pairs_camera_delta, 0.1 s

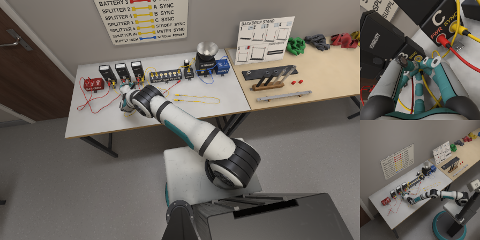R -374 -259 1074, -20 -70 68, -12 71 69, 6, tips 0 -9 141, 9 -4 141, 10 8 142, -9 8 142, -9 -3 141. Base. Camera 1659, 0 -44 -90

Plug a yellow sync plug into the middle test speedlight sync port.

position x=-1 y=-4 z=+3 rotation rx=+0.0 ry=+0.0 rz=-0.1 grip=+11 thumb thumb_x=+0 thumb_y=+18 thumb_z=-14 index index_x=-28 index_y=+9 index_z=-26 middle middle_x=-22 middle_y=-25 middle_z=-28 ring ring_x=+21 ring_y=-25 ring_z=-28 little little_x=+29 little_y=+9 little_z=-26 | base forward=+0 left=+0 turn_left=+0.0
